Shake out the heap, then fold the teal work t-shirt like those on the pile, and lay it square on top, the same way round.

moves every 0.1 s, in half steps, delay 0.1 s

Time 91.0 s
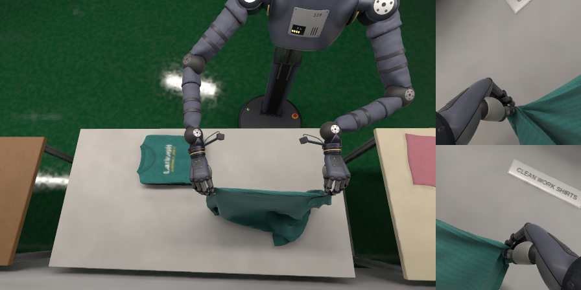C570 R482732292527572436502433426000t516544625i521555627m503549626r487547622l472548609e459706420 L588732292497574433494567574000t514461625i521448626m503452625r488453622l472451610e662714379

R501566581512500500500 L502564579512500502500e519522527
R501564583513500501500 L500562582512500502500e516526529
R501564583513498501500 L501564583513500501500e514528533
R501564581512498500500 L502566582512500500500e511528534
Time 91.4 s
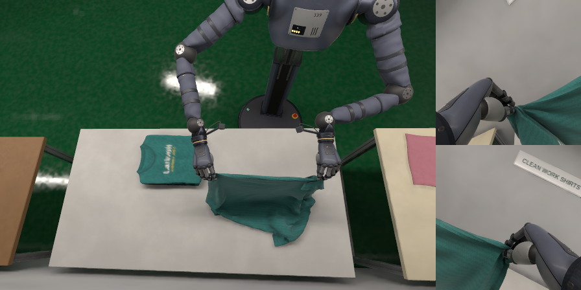C570 R482748312527578443502441419000t516544625i521556627m503549626r487547622l472548609e451703433 L588748312496581441494559581000t514461625i521448626m503452625r488453622l472451610e666720386

R502564579513500501500 L501564581512498500500e509526533
R502562579513500501500 L500566578513500501500e505526532
R501564576513500501500 L499566575513500501500e506526533
R502568574514500503500 L502566574515500502500e505524532
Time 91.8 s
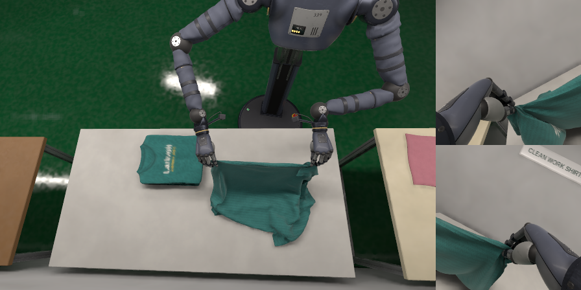C570 R482763330526583451502449414000t516544625i521556627m503549626r487547622l472548609e447703443 L588763329496586449493551586000t514461625i521448626m503452625r488453622l472451610e668725393

R502566570515502506500 L501566572515500502500e504522530
R502568570517504510500 L502568570518500501500
R502566570517504510500 L500568569518500501500
R500566569517504510500 L500566569518500501500
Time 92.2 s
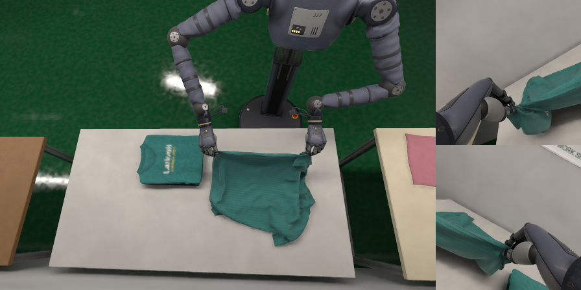C570 R482776344521589460503458409000t516544625i521556627m503549626r487547622l472548609e445699446 L588776343495591458492541591000t514461625i521448626m503452625r488453622l472451610e669730400

R501568572517504510500 L501566572518500501500
R501566572516504512500 L501566572518500501500e499516527
R503566573517502510500 L501566572516500500500e497514526
R503566573517502507500 L502566570516500500500e497516530
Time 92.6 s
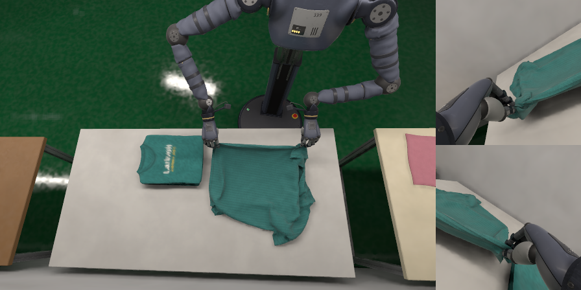C570 R482793362512595472503472404000t516544625i521556627m503549626r487547622l472548609e445699447 L589793361494596472492528596000t514461625i521448626m503452625r488453622l472451610e668734407

R501566572515502506500 L501566572515500502500e496518532
R502566574514500503500 L500564573515500502500e496518532
R501562572513500501500 L501560572513500501500e494518531
R502550558512500500500 L502550558511500501500e494514527
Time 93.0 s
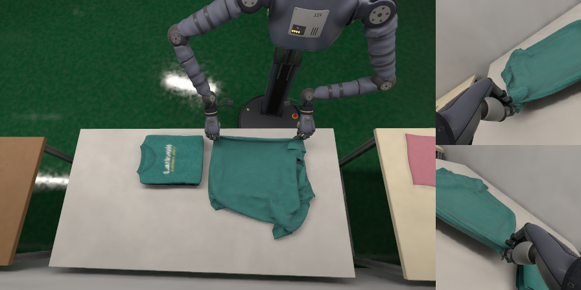C570 R482807378509598482503482402000t516545625i521556627m503549626r487547622l472548609e446703451 L589807378493598482492517598000t514461625i521448626m503452625r488453622l472451610e667738414

R500534541509500500500 L500536541508500502500e494510519
R500518521 L501518523504500500500e497504510
hold
hold
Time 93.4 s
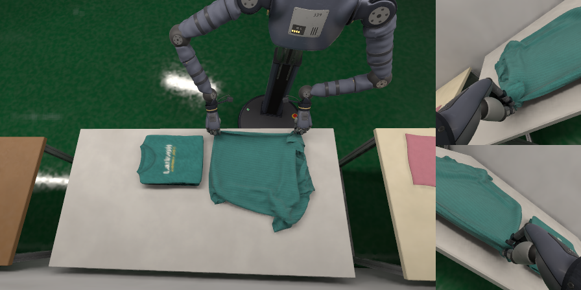C570 R482812384509599486503486401000t516545625i521556627m503549626r487547622l472548609e446704452 L589812384492599486492514599000t514461625i521448626m503452625r488453622l472451610e666740417

L501500498
hold
hold
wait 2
R501500498 L501500498
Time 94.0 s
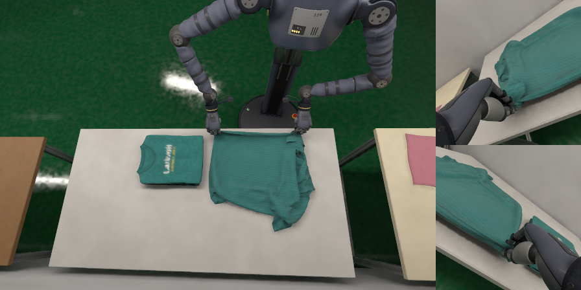C570 R482812384509599486503486401000t516545625i521556627m503549626r487547622l472548609e446704451 L589812383493599486492514599000t514461625i521448626m503452625r488453622l472451610e666740416

L502502497
R501502498
hold
R500500500
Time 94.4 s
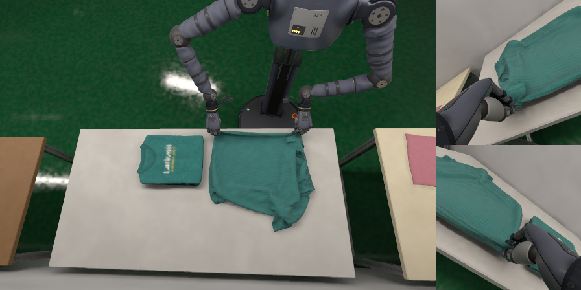C570 R482812383509599486503486401000t516545625i521556627m503549626r487547622l472548609e446705451 L589812383493599486492514599000t514460625i521448626m503452625r488453622l472451610e666739416

hold
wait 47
L501508498507502495500
L503518495517506491500
L503522490519506490500
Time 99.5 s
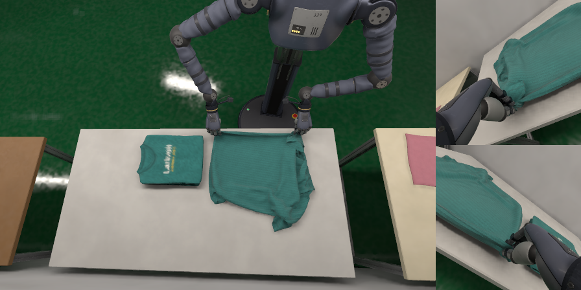C570 R482812383509599486503486401000t516545625i521556627m503549626r487547622l472548609e446704451 L589815382496600493495506600000t514460625i521448626m503452625r488453622l472451610e666739415

L504520493517506491500
L502510497510504494500
hold
L500500500
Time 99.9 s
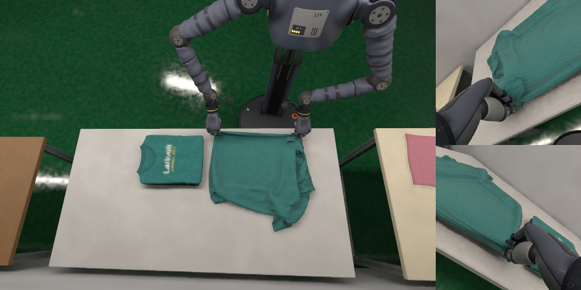C570 R482812383509599486503486401000t516545625i521556627m503549626r487547622l472548609e446704451 L590817382500600500497500600000t514460625i521448626m503452626r488453622l472451610e665739413

hold
hold
Lt506459477i497524488
Lt504472486i498513494m501501497r499492501l498494501
Lt501502498i500489501m501485500r499478501l498482502
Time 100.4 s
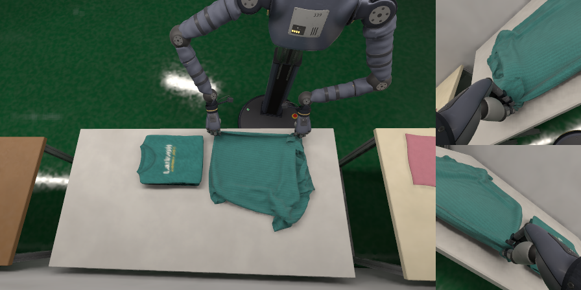C570 R482812383509599486503486401000t516545625i521556627m503549626r487547622l472548609e446704451 L590817382500600500497500600000t514460625i521447626m503451625r487451622l472450610e665739413

Lt501523499i500478500m501475500r498468501l500470500
Lt501529500i500475499m501472500r500479499l502476499
Li500481498m500482500r501491498
Lt500509500i500492499m500493500r502496499l501494499
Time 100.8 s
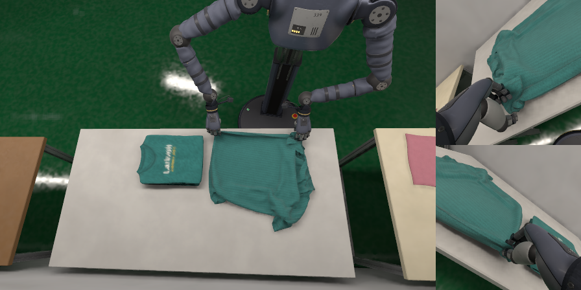C570 R482812383509599486503486401000t516545625i521556627m503549626r487547622l472548609e446704451 L590817382500600500497500600050t515486624i521421625m504421625r487423622l472420610e665739413

Ll501497499
Lr500497500
Lt500499500
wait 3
L502484501500504500500
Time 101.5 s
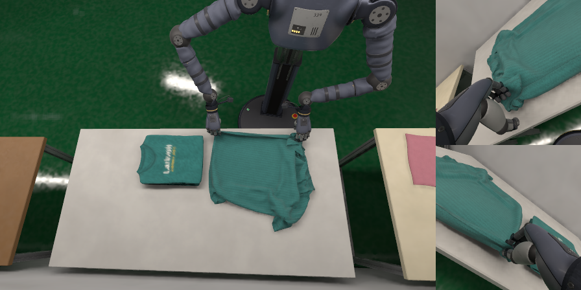C570 R482812383509599486503486401000t516545625i521556627m503549626r487547622l472548609e446704451 L590817382500600500497500600050t515486624i521420625m504421625r487420622l473418609e665739413

L503464499500508500500
L509446496501512498500e530476480
L513434493501516498500e537468475
L519432490500518500500e545462477
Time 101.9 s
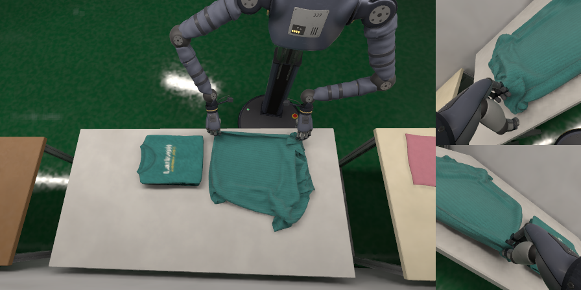C570 R482812383509599486503486401000t516545625i521556627m503549626r487547622l472548609e446705451 L591808381501600500504500600050t515486624i521420625m504421625r487420622l473418609e671734409

L523438488500520500500e548456479
L530442483502522501500
L539446476502522501500
L547450469500522500500
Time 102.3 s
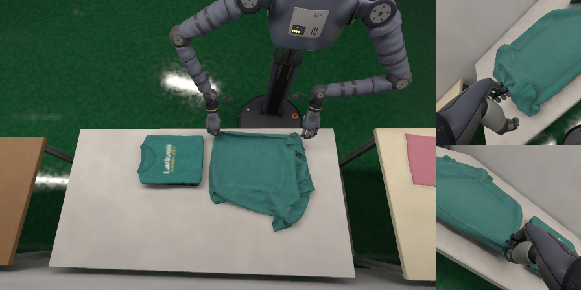C570 R482812383509599486503486401000t516545625i521556627m503549626r487547622l472548609e446704451 L598793377500600500522500598050t515486624i521420625m504421625r487420622l473418609e682723405

L553454468500520500500
L546464471500516500500
L536476477500512500500
L519488487
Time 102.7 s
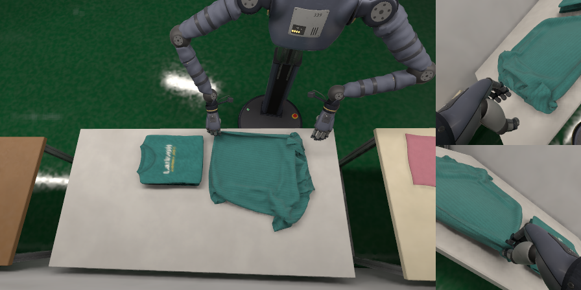C570 R482812383509599486503486401000t516545625i521556627m503549626r487547622l472548609e446704451 L608785371500600500534500594050t515486624i521420625m504421625r487420622l473418609e693711405

hold
L500500500
L500500500500500500500
L500502500t500498500i500503500m500503500r500503500l500503500
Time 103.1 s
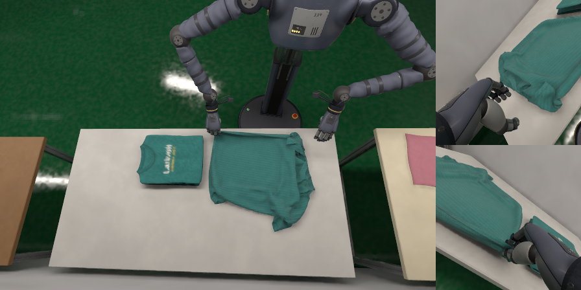C570 R482812383509599486503486401000t516545625i521556627m503549626r487547622l472548609e446704451 L608784371500600500535500594050t515486624i521420625m504421625r487420622l473418609e693710405

L492506502500494500500t501492500i500504500m500502500
L482512508500488500500t500498500i500502500m500502500l500502500
L472520514500480500500t500490498i500505499m500503499e464542494
L464528514500472500500t500502500i500499500m500501500
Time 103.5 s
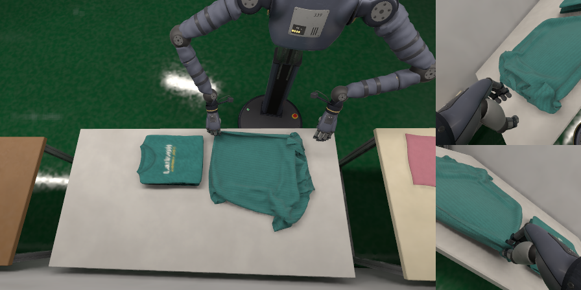C570 R482812383509599486503486401000t516545625i521556627m503549626r487547622l472548609e446704451 L605787372500600500526500596041t515480624i521424625m504424625r487423622l473421609e689715404

L464534514500470500500i500499500
L469538515500472500500
L474542513500472500500m500499500
L478546511500470500500
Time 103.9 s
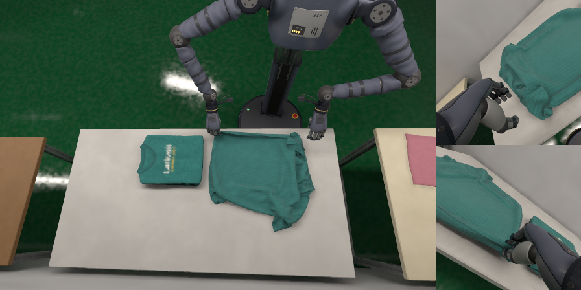C570 R482812383509599486503486401000t516545625i521556627m503549626r487547622l472548609e446704451 L599794375500600501507499600044t515482624i521423625m504424625r487423622l473421609e678727406

L484550507498470499500
L488552505498472499500e456536512
L494554503500478500500
L497554501500484500500
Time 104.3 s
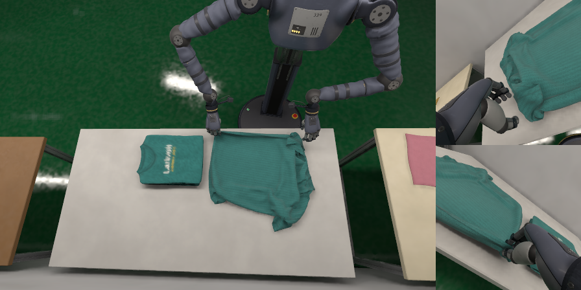C570 R482812383509599486503486401000t516545625i521556627m503549626r487547622l472548609e446705451 L595807376500600500484500599044t515483624i521423625m504423625r487423622l473421609e669736409

L500548500
L500538500500498500500
L500520500
L500506500
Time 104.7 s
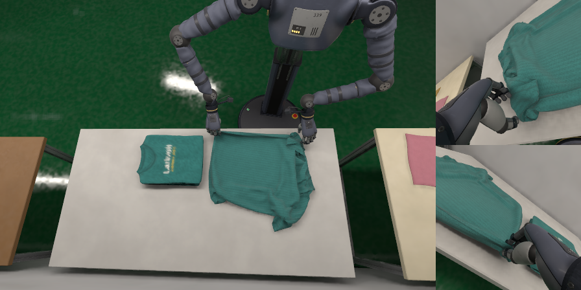C570 R482812383509599486503486401000t516545625i521556627m503549626r487547622l472548609e446704451 L595815376500600500480500598044t515483624i521423625m504423625r487423622l473421609e665738411

hold
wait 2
L500504500
L500510500
L499512502
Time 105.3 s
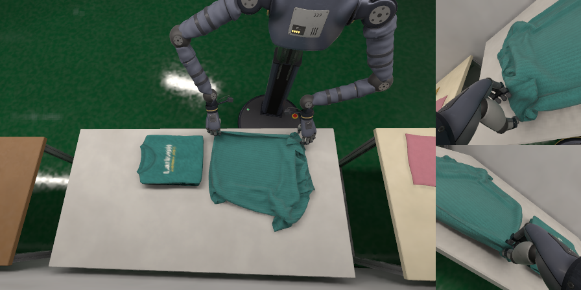C570 R482812383509599486503486401000t516545625i521556627m503549626r487547622l472548609e446705451 L595816376500600500480500598044t515483624i521423625m504423625r487423622l473421609e665738412

L502510501
L502510501
L500512500
L499512502
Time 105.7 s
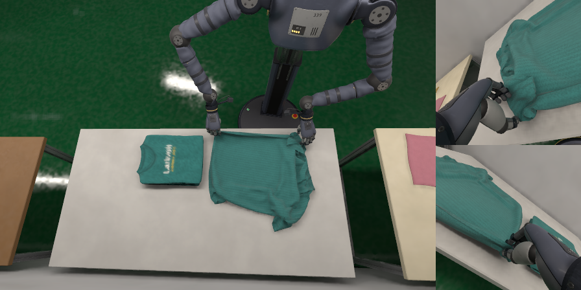C570 R482812383509599486503486401000t516545625i521556627m503549626r487547622l472548609e446705451 L595818376500600500480500598044t515483624i521423625m504423625r487423622l473421609e664739412

L499510502
L500510500
L500512500
L500512500e495500497
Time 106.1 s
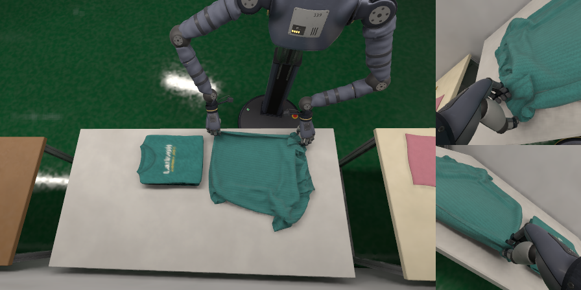C570 R482812383509599486503486401000t516545625i521556627m503549626r487547622l472548609e446705451 L595821376500600500480500598044t515483624i521424625m504423625r487423622l473421609e663740413

L502512501500498500500e495500497
L502500501500500500500e501502503
hold
Li500499501
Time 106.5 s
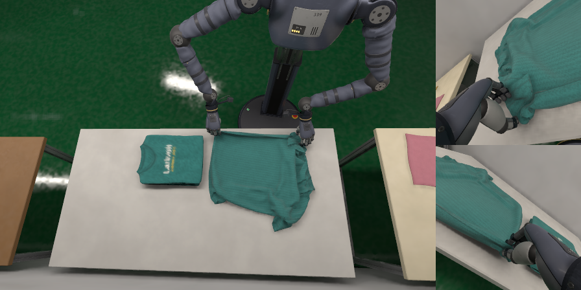C570 R482812384509599486503486401000t516545625i521556627m503549626r487547622l472548609e446705451 L595821376500600499480501598044t515483624i521424625m504423625r487423622l473421609e663740413

hold
hold
Li500498500
hold
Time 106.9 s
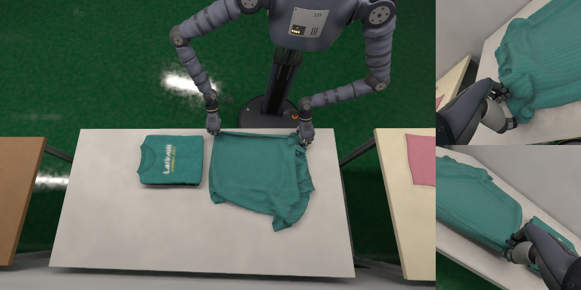C570 R482812384509599486503486401000t516545625i521556627m503549626r487547622l472548609e446705451 L595821376500600499480501598044t515483624i521424626m504423625r487423622l473421609e663740413

hold
Lt500495500i500505500m500505500r500505500l500505500
hold
L502504501i500505500m500505500r500505500l500505500
Lt500496500i500505500m500505500r500505500l500505500
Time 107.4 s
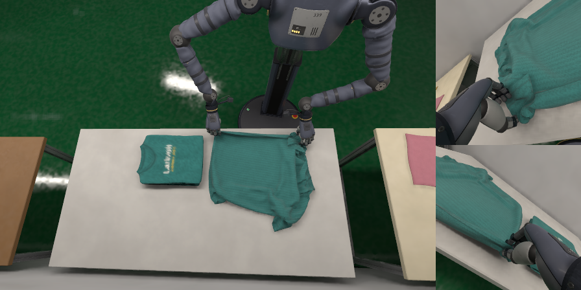C570 R482812383509599486503486401000t516545625i521556627m503549626r487547622l472548609e446705451 L595821376500600499480501598036t515479624i521427625m504428625r487427622l473425609e663740413

Lt500496500i500505500m500505500r500505500l500505500
Lt500496500i500505500m500505500r500505500l500505500
L501504503t499496500i500506500m500505500r500505500l500505500
Lt499496500i500506500m500505500r500505500l500505500
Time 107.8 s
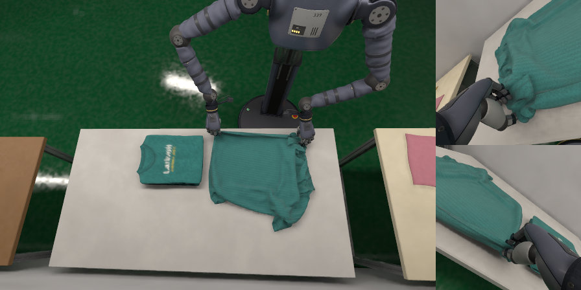C570 R482812383509599486503486401000t516545625i521556627m503549626r487547622l472548609e446705451 L595821376500600499480501598027t516475624i521432626m504433625r487433622l473431609e663740413

Lt500495500i500506500m500505500r500505500l500505500
Lt500495500i500506500m500505500r500506500l500505500
Lt500495500i500506500m500505500r500506500l500505500
Lt500495500i500506500m500505500r500506500l500505500
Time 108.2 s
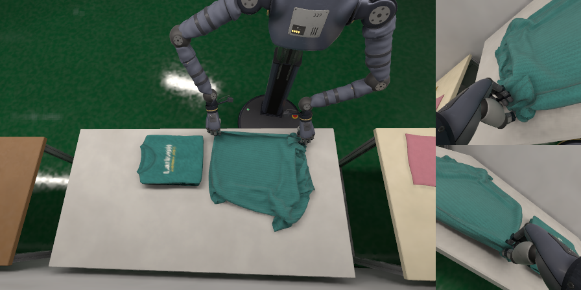C570 R482812383509599486503486401000t516545625i521556627m503549626r487547622l472548609e446705451 L595821376500600499480501598015t515469625i521438626m504440625r487440622l472438609e663740413

L501506503t500495500i500507500m500505500r500506500l500505500
Lt500495500i500507499m500505500r500506500l500505500
L501504503t500495500i500508499m500505500r500506500l500505500
Lt500494500i500507499m500505500r500506500l500505500
